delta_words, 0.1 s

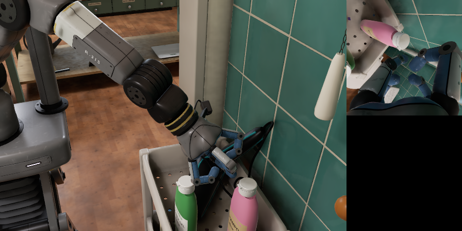R 107 447 491, 66 72 -19, 25 -46 -85, 6, tips 0 0 123, 19 0 91, 0 19 91, -19 0 91. Camera 1543, 0 54 84, 100 0 0

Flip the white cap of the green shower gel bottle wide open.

R left 15 up 1 tipnear 5 ccw 8 tipleft 2 open 1t500500500i500500501m500500500r500500501
